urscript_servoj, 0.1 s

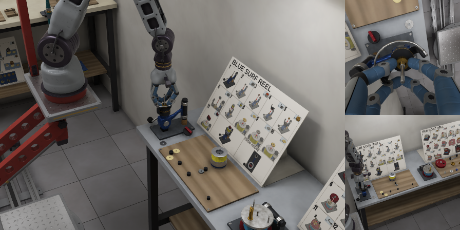R joints 34 23 135 -1 22 159, 557 -212 122, 0 0 -100, -97 22 0, 16, tips 18 -16 146, 18 16 146, -18 4 146, -18 -6 146. Torso joints 481. Base. Camera -119 -1538 1105, 39 72 -58, 88 -47 1
servoj([0.5952, 0.3994, 2.3647, -0.0090, 0.3801, 2.7795])
rq_move(223)
set_thumb([0.018, -0.016, 0.146])
set_index([0.018, 0.016, 0.146])
set_middle([-0.018, 0.004, 0.146])
set_ring([-0.018, -0.006, 0.146])
set_torso([0.481])
set_base([0.000, 0.000, 0.0000])

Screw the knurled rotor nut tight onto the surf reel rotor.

servoj([0.6001, 0.4060, 2.3560, 0.0147, 0.3830, 2.9010])
rq_move(253)
set_thumb([0.019, -0.001, 0.139])
set_index([0.018, -0.007, 0.136])
set_middle([-0.018, -0.018, 0.134])
set_ring([-0.018, 0.014, 0.134])
set_base([0.000, 0.000, -0.0001])
